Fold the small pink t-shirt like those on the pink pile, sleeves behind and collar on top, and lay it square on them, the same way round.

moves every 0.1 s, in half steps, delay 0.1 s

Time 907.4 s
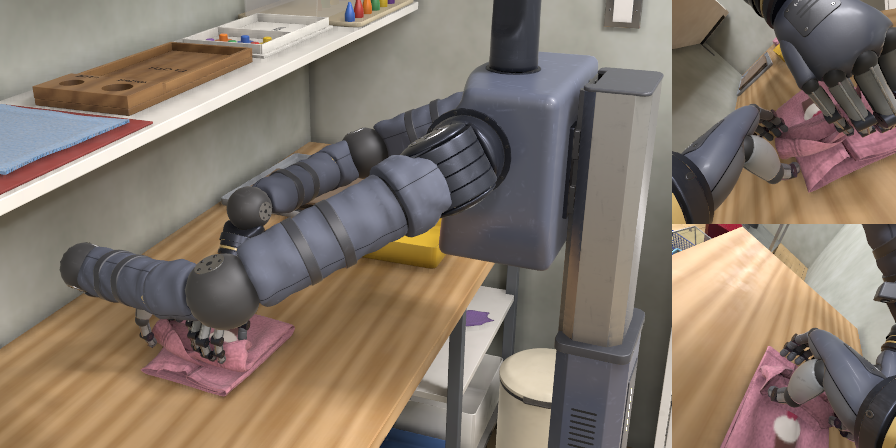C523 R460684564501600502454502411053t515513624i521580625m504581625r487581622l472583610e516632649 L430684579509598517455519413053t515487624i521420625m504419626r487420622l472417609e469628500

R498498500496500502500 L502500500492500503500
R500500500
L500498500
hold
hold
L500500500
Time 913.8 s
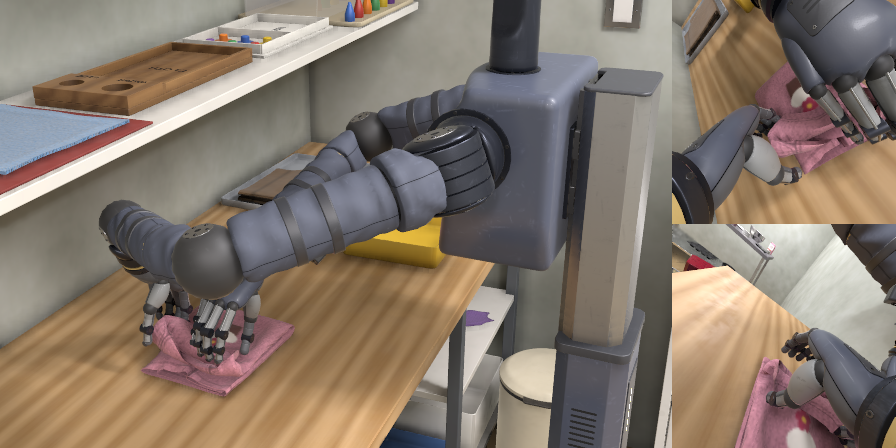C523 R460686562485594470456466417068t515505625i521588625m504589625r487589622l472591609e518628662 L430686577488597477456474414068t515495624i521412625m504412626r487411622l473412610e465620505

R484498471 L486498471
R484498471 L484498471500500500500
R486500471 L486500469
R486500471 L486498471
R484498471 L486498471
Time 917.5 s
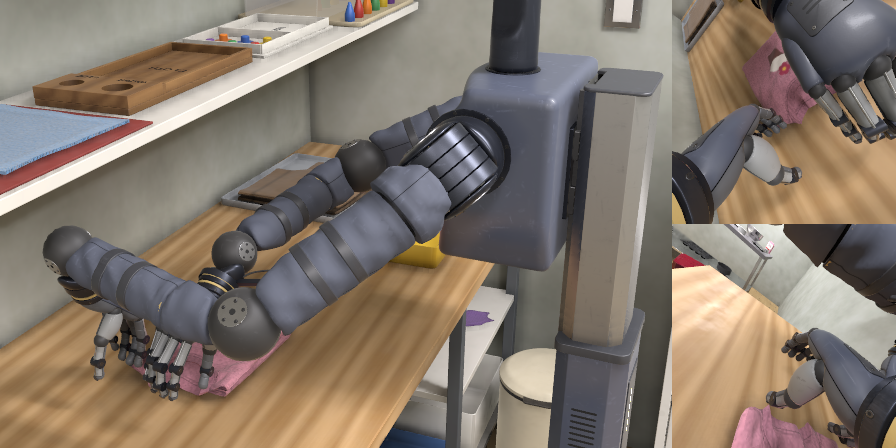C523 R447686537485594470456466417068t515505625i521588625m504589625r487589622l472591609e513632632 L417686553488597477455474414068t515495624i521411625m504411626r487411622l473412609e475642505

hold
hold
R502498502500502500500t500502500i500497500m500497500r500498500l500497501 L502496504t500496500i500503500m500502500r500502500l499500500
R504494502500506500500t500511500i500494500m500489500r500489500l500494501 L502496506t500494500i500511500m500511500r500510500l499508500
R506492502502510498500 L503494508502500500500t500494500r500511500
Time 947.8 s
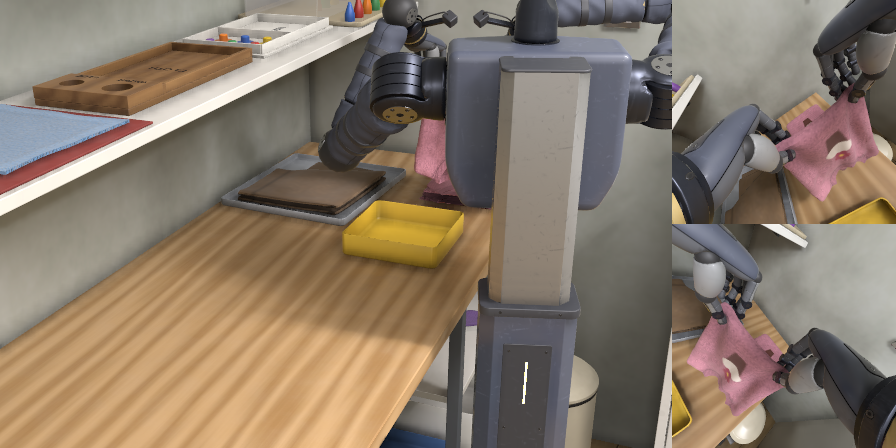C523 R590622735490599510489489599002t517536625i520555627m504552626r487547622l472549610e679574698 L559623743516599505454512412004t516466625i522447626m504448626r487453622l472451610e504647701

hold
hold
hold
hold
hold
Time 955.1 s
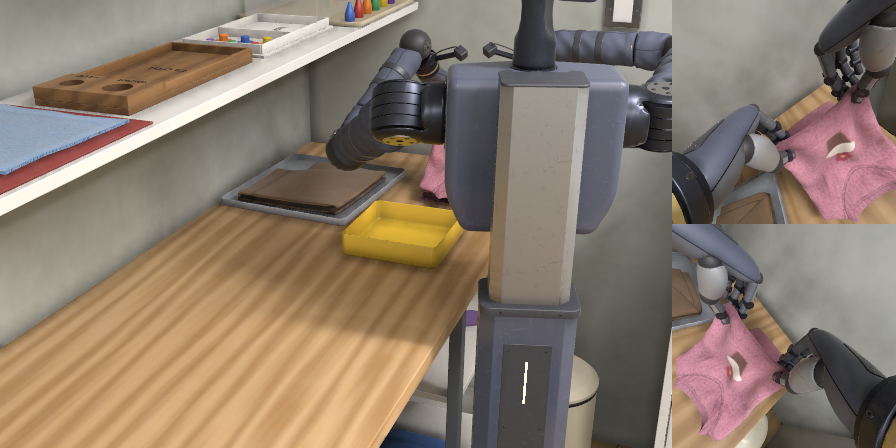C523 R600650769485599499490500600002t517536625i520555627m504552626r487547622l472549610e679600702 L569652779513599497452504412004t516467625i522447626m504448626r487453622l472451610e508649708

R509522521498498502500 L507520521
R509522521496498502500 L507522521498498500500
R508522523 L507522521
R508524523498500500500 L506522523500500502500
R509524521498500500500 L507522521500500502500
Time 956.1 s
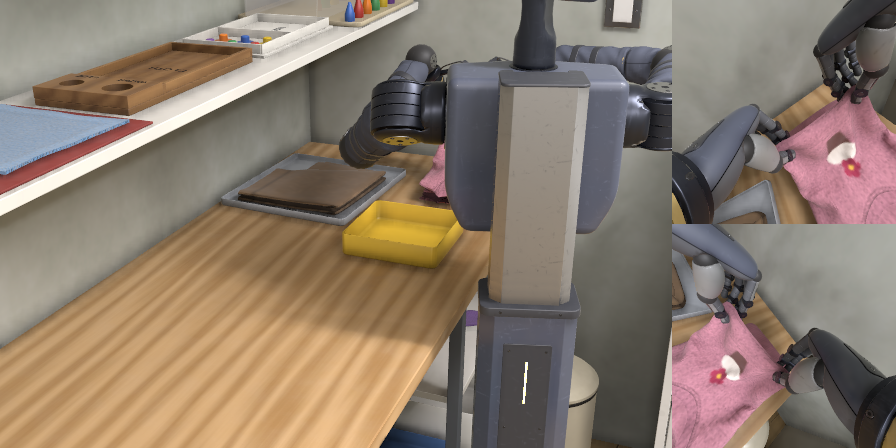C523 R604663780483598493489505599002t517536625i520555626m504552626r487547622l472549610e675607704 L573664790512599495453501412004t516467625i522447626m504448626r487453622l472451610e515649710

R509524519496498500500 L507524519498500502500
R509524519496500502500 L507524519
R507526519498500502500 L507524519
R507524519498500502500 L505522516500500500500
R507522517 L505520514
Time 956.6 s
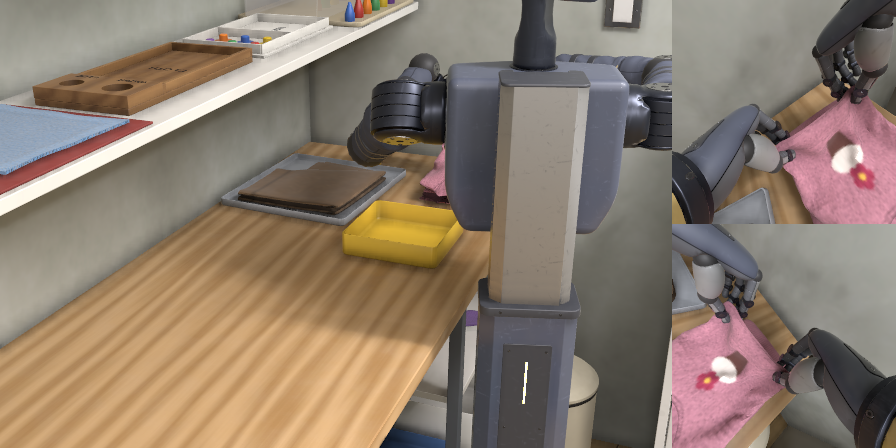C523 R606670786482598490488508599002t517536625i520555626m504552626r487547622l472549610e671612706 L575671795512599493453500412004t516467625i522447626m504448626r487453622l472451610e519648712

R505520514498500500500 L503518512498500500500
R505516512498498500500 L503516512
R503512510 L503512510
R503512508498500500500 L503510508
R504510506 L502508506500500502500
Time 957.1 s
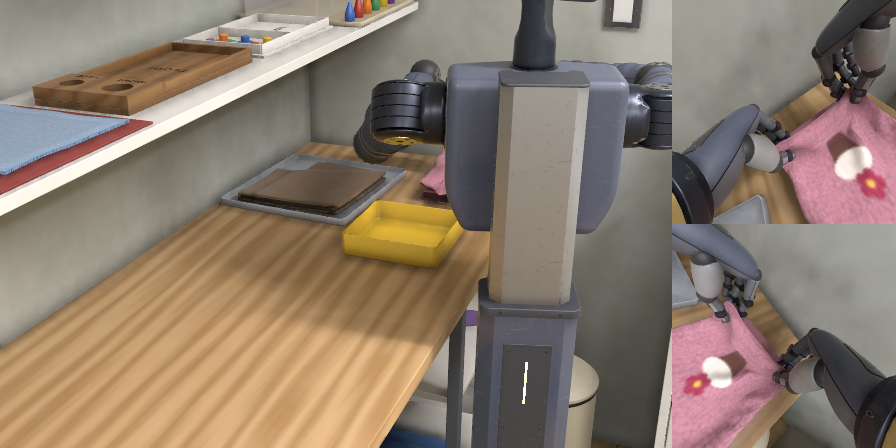C523 R607674789482598488487510599002t517536625i520555626m504552626r487547622l472549610e668616707 L576675798512599492453499412004t516467625i522447626m504449626r487453622l472451610e523647713

R502506504 L500508504
hold
hold
R502500500
hold
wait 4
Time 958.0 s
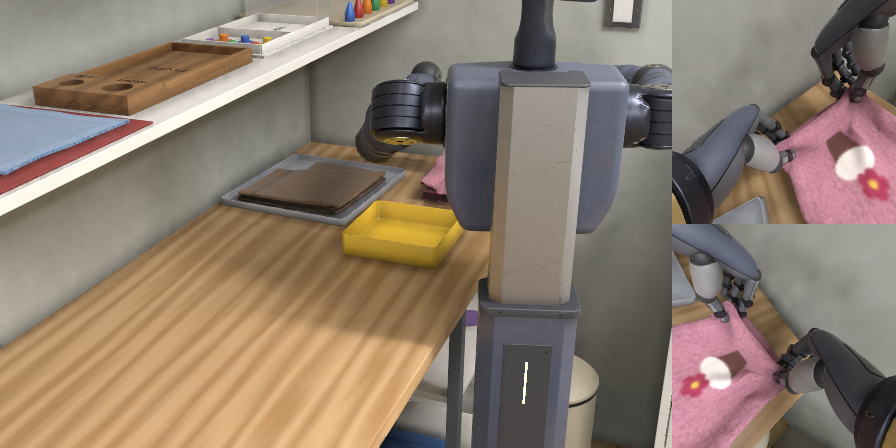C523 R607676790482598488487510599002t517536625i520555626m504552626r487547622l472549610e667617707 L576676799511599492453498412004t516467625i522447626m504449626r487453622l472451610e524647713

R502502502 L500502504
R504506506500500502500 L502504506
R503510510498500502500 L505508510
R505514512 L505512512
R505516512498500500500 L503514512500502498500
R503516510 L503516512
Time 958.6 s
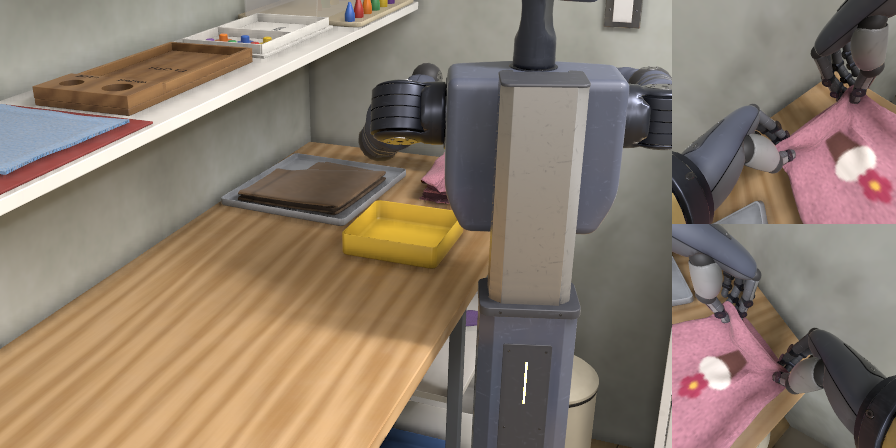C523 R608678792481597487487511599002t517536625i520555626m504552626r487547622l472549610e665619707 L577678801511599492453498412004t516467625i522447626m504449626r487453622l472451610e526646714

R503518508498502502500 L503518510
R504520506 L502518506
R502520506498500500500 L502518504
R502518504 L500520502
R500516502 L500516502
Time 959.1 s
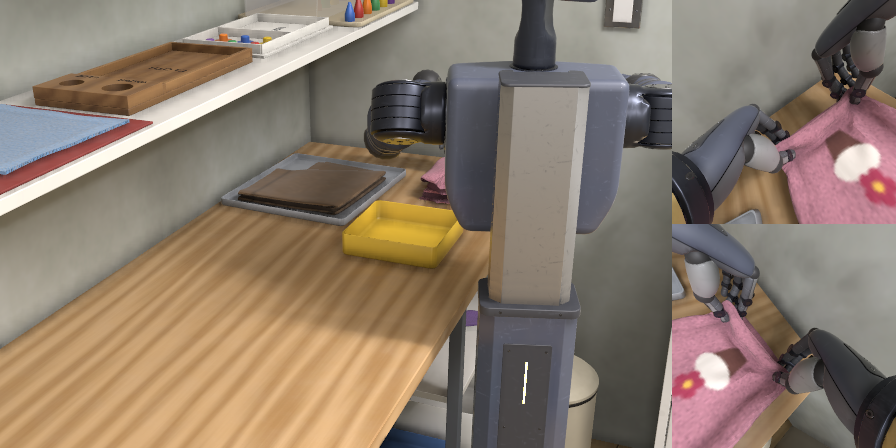C523 R609683794480597485488513598002t517536625i520555626m504552626r487547622l472549610e661622708 L578683803512599492452499412004t516466625i522447626m504449626r487453622l472451610e529645714

R500512500 L500512500
R500510500498500502500 L500510500
hold
hold
hold
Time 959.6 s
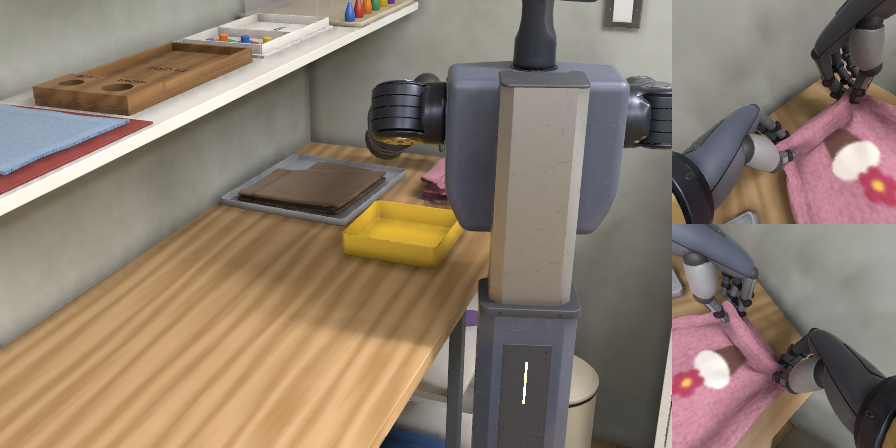C523 R609684794480597484488513598002t517536625i520555626m504552626r487547622l472549610e659623708 L578684803512599492452499412004t516466625i522447626m504449626r487453622l472451610e529645714

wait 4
R500506502 L498506502
R500504502t500518493i500490496m500496497r500504500l499504500 L498504502t501483494i499509496m500503497r500496500l499496500
R500502504t499501498i501505499m500509499r499516501l498516501 L500502502t499498499i499494500m500490500r499486501l497486501
R500500504t498485500i501517500m500522501r498525500l499523501 L500500504t499513500i499481500m500483500r499476502l499475501
R500500506t498481500i500520499m500517500r500520500l501522500 L502500506t499517500i499482500m500480500r500477500l501476499
R500500506t498480500i500517499m500514499r502509499 L504500506t499518500i500482498m500485499r501486499
R500500506t499486499i500507499r502507499l502508498 L504500504t499514499i500492499r501493498
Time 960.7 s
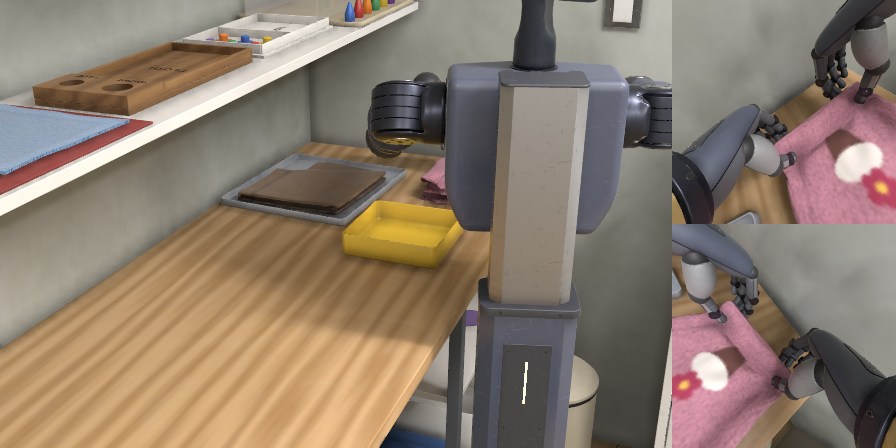C523 R609684795480597484488514598030t516525625i521570626m504570627r486570622l471571611e658623708 L578684804512599492452498412028t516474624i521431626m504432626r486430623l471428611e530644715

R500500506t499490499l501504499 L502498504t499510500l501498500
R498500506i500499500 L502498504t499507500i500501500m500499500
R498500506t500498499 L502500506t499503500i500501500
R500500506 L504500506t499501500
R500498506t500503500 L504498504t499499500
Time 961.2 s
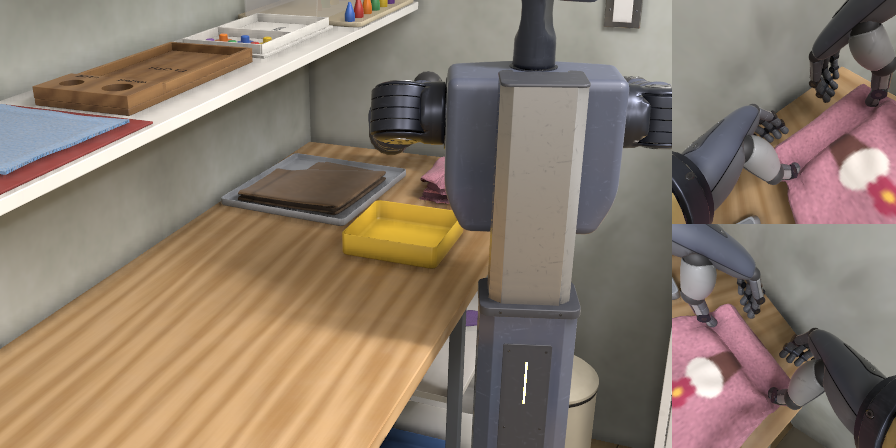C523 R609684797480597484488514598050t514511623i521576625m504576625r488577621l472579609e655624709 L579684806512599492452498412049t515488624i521424625m504424625r487423621l473421609e531643715

R500498506t500505501 L504498504t499498500
R500500506t500505501 L504500506t499496500
R500500506t500504501 L504500506t499496500
R500500506 L504500504t500496500
Lt500496500
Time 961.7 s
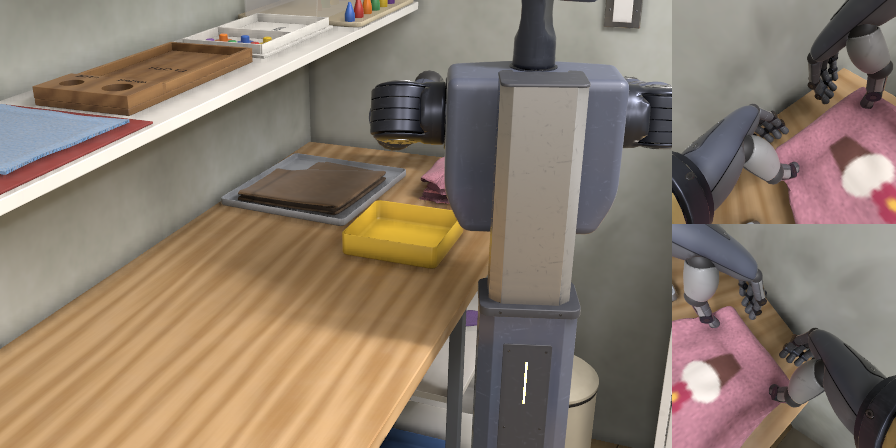C523 R609684799480597484488514598045t515516624i521576625m504576625r488577621l472579609e652624709 L580684807512599492452498412047t514486624i521424625m504424625r487423621l473421609e534640716

Rt500501500 L500500502
Lt500496500
hold
Rt500501500 Lt501497501
hold
hold
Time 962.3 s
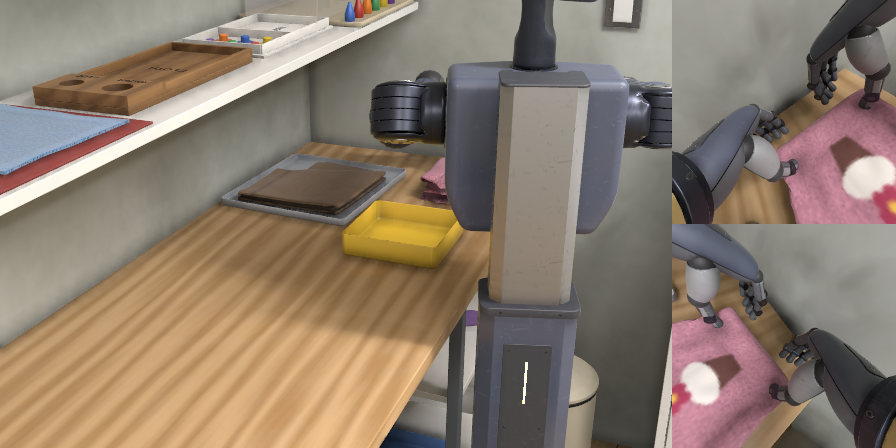C523 R609684799480597484488514598044t515517624i521576625m504576625r488577621l472579609e651624709 L580684807512599492452498412043t515482625i521424625m504424625r487423621l473421609e534640717

hold
L500500500
Lt501499499
R500496500 L500496500
R500490500 L500490500t500500499
R500482500 L500480500
R498474500 L500474498t500501500
R498466498 L498466498
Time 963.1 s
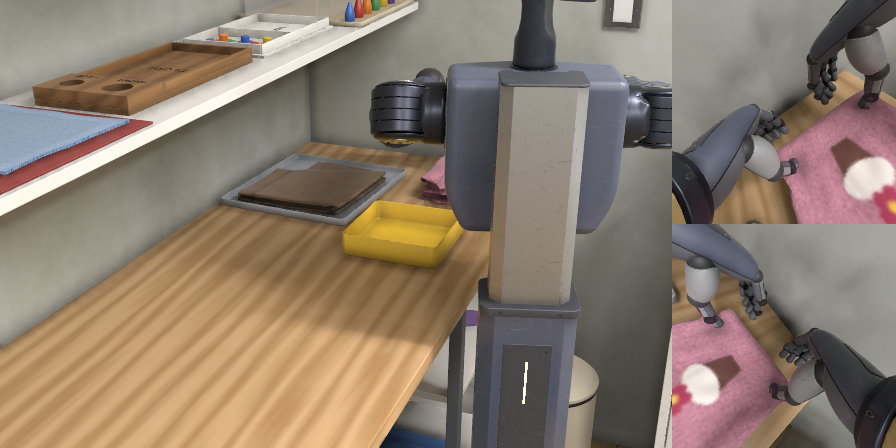C523 R609682799480597484488514598044t515517624i521576625m504576625r488577621l472579609e652623709 L580681807512599492452498412043t515482624i521424625m504424625r487423621l473421609e534639717

R498462496e514472503 L498462498
R498458494502498498500e520470501 L498460496
R499458492504498498500 L499460492
R495460488504498498500 L495460488
R495460482504496498500 L493460481
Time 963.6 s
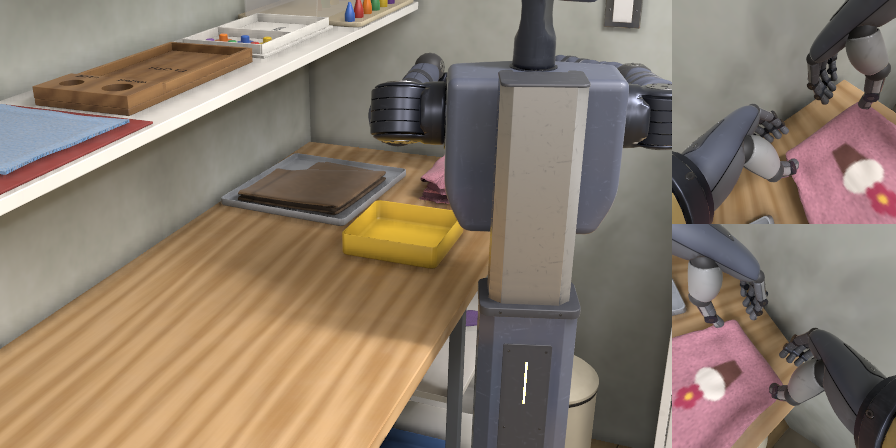C523 R608672798481597485487512598044t515518624i521576625m504576625r488577621l472579609e657616709 L579672807512599492452499412043t515482624i521424625m504424625r487423621l473421609e532637717

R492460475504496498500 L490462475
R492462469504496498500 L490464469
R491466463504496498500 L487468463
R489468457504496498500 L487468459
R487470455504496498500 L485472457
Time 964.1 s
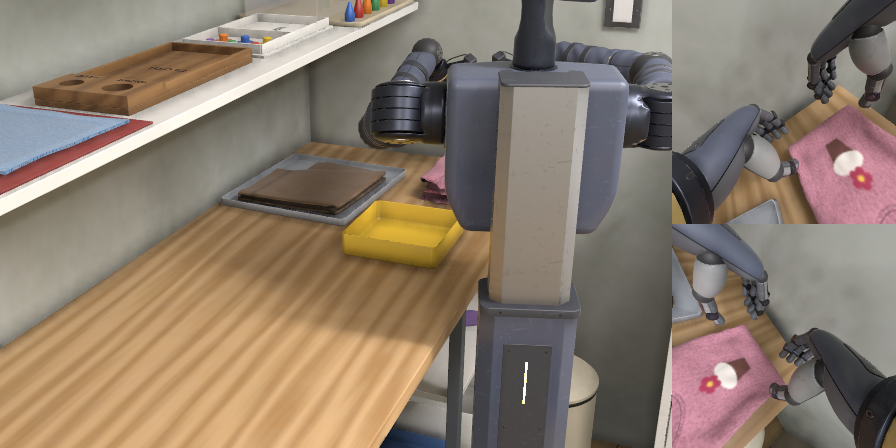C523 R606662791483598489484508598044t515518624i521576625m504576625r488577621l472579609e667611707 L577662800512599492452499412043t515482624i521424625m504424625r487423621l473421609e525640716

R487474453504496498500e533472488 L485474455500498500500
R489478457504496498500 L485480459
R491482463 L487484463
R492488469 L490490471
R494492477500498500500 L491492479e480502495
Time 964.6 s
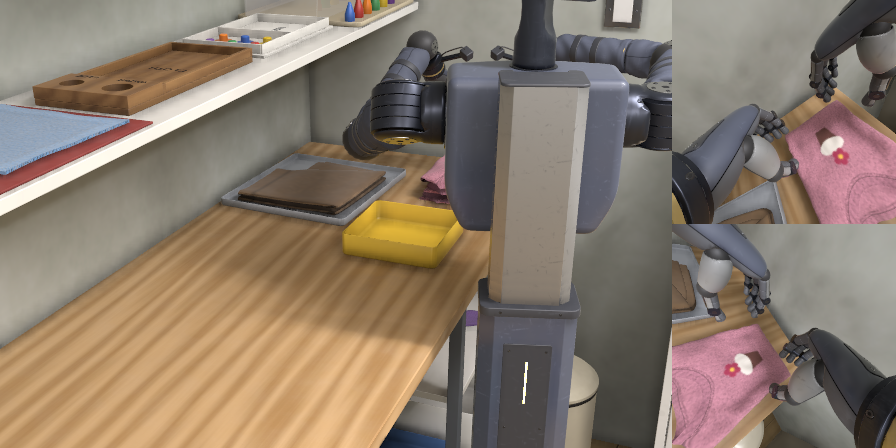C523 R603655780485599493481505598044t515518624i521576625m504576625r488577621l472579609e675605704 L573655788512599493453499412043t515482624i521424625m504424625r487423621l473421609e516645712

R495496486 L495496486
R498498494
hold
hold
R498498496t500495500i500505500m500505500r500505500l500505500 L498496494t500506500i500495500m500495500r500495500l500495500
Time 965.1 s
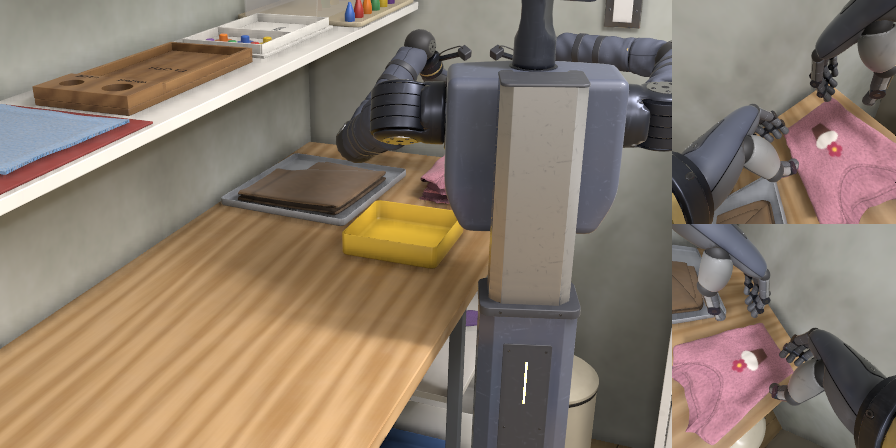C523 R602654776485599493480504598044t515518624i521576625m504576625r488577621l472579609e677604704 L571654785512599492453499412043t515482624i521424625m504424625r487423621l473421609e513646712

R495494488t500486500i500513500m500514500r500514500l500512499 L495494488t500514500i500486500m500486500r500486500l500487499
R491490479t500479500i500521500m500521500r500517500l500518496 L491492479498500500500t500521500i500479500m500479500r500482500l500482496
R490490473t500477499i500521500m500523500r500524500l500519493 L488490473t500524499i500477499m500477500r500476500l500483494
R486490467t500483498m500516500 L486488467498500502500m500484500l500488494
R485488461i500507498 L485488463
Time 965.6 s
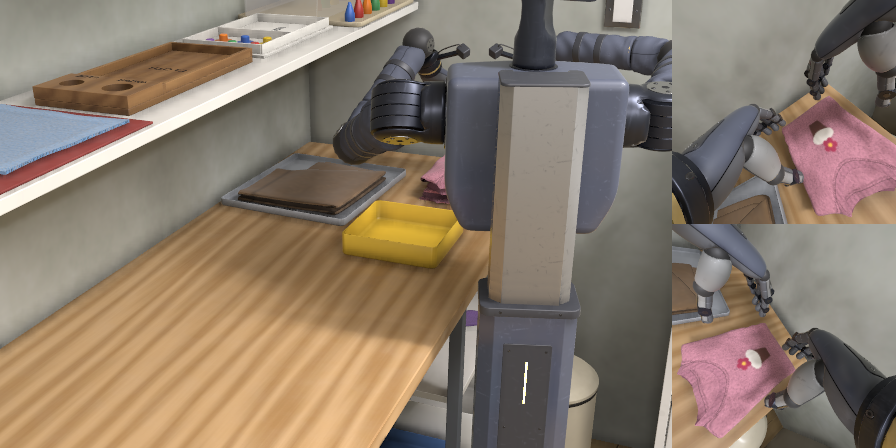C523 R601653773485599493480504598087t515496625i521599626m504598626r488597622l472598605e678603703 L570653781512599492453498412088t515504624i521401626m504402626r487402622l473403606e511647710

R483486455e511482493 L483488455l499496498
R482486449e509476493 L479486450498500500500
R480486444e506482494 L478484446496500500500
R478488444 L478488446496502502500
R478490446 L480490446
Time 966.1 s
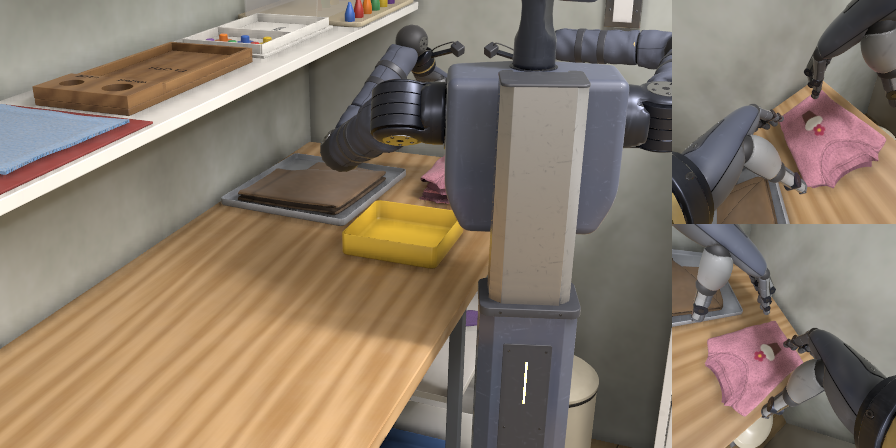C523 R596649760485599493480504598096t515488623i521602626m504606626r488607622l472604602e680598701 L565649769511599490453497412096t515512623i521395624m504394625r487393622l472396602e504649707

R480494444500500500500 L480494444496500502500
R480496444 L480496444
R480498444498500500500 L480498446496500502500e461498479
R480498444496500502500 L480498444494502502500e451486481
R480500444496500502500 L480500444494500502500e447480478
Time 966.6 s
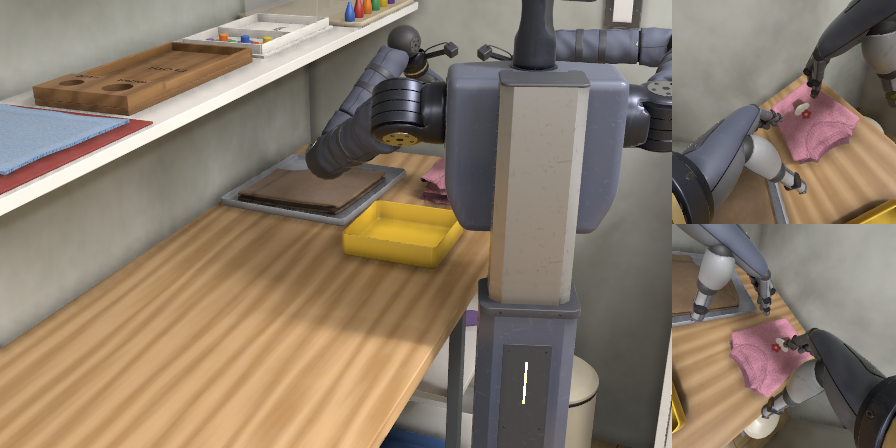C523 R591648745485599493481504598096t515488623i521601626m504606626r488607622l472604602e681596701 L559648754510599488453494412096t515512623i521395624m504394625r487393622l472396602e496651701

R480502446494500502500 L480500446494500502500e449478478
R482500447 L482500449494500502500e450474476
R483500451496498500500 L483500453494500502500e455474479
R485500457496498502500 L485500457494500502500e465482480
R486500465496500502500 L489500463
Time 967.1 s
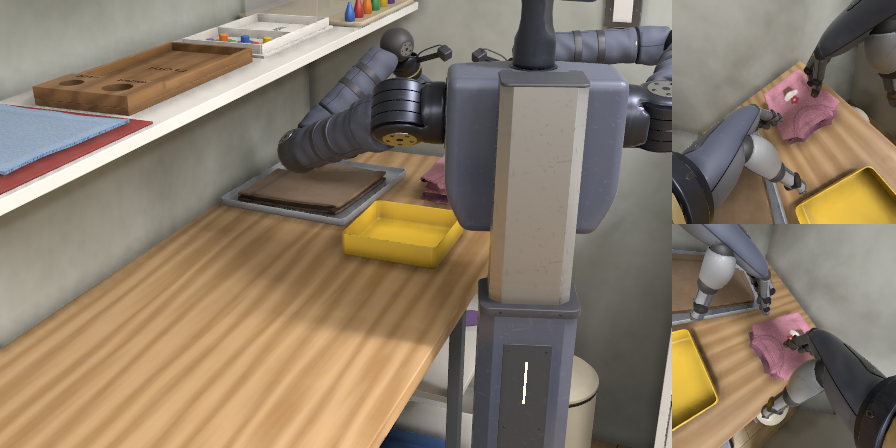C523 R585648731484598489480508598096t515488623i521601626m504606626r488607622l472604602e679595701 L554648740508598483453489412096t515512623i521395624m504394625r487393622l472396602e482645695

R490500471 L490498471
R494500477498500500500 L492500477498500502500
R493500483 L495500484496500502500
R497500490 L499500492
hold
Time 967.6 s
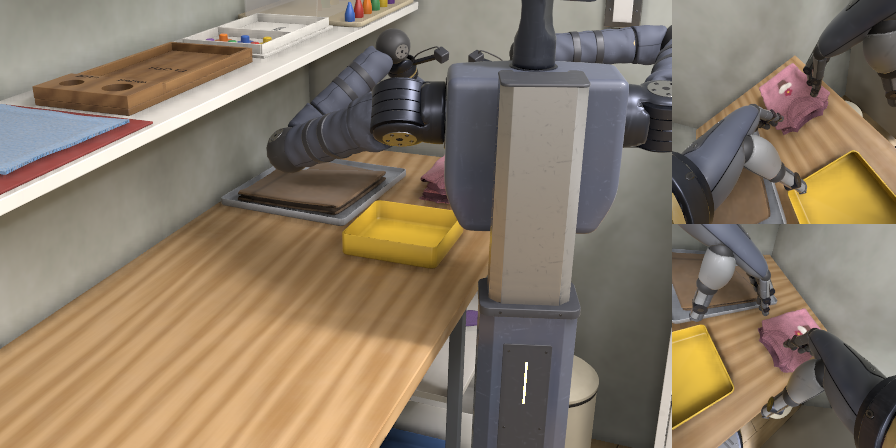C523 R583648724483598487480510598096t515488623i521601626m504606626r488607622l472604602e677595702 L551648732507598480453486413096t515512623i521395624m504394625r487393622l472396602e478644692

hold
hold
hold
hold
hold
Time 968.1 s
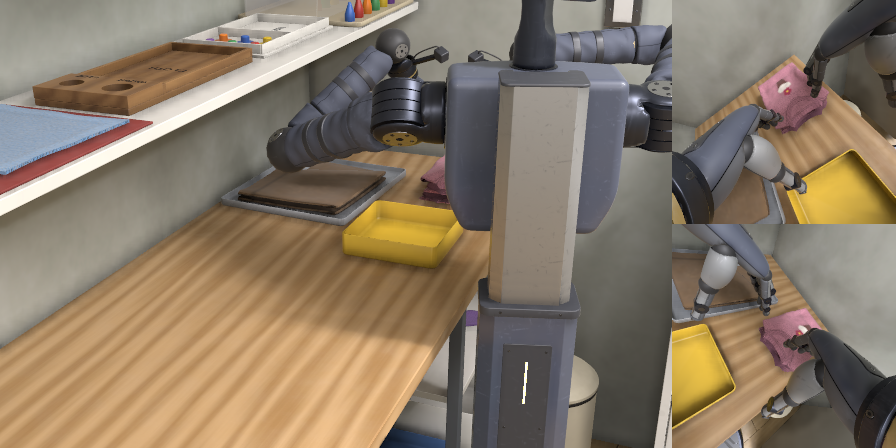C523 R583648723483598487480510598096t515488623i521601626m504606626r488607622l472604602e677594702 L551648732507598480453485413096t515512623i521395624m504394625r487393622l472396602e478644692

hold
R500500500
hold
hold
hold
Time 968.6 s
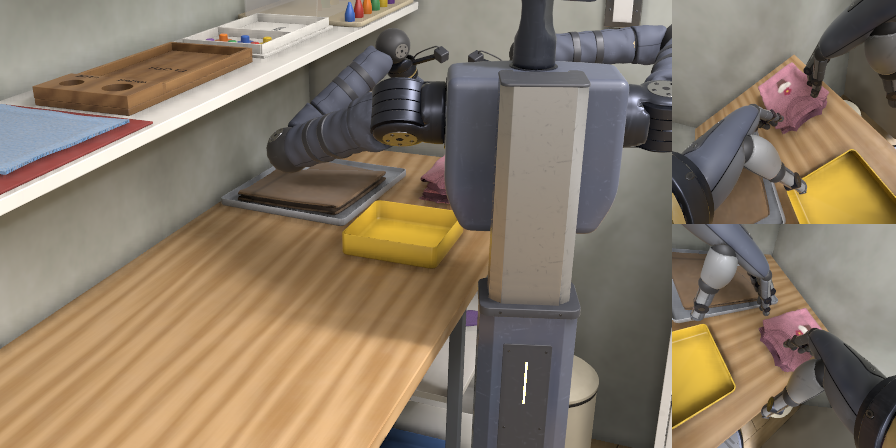C523 R583648723483598487480510598096t515488623i521601626m504606626r488607622l472604602e677594702 L551648732507598480453485413096t515512623i521395624m504394625r487393622l472396602e478644692

done
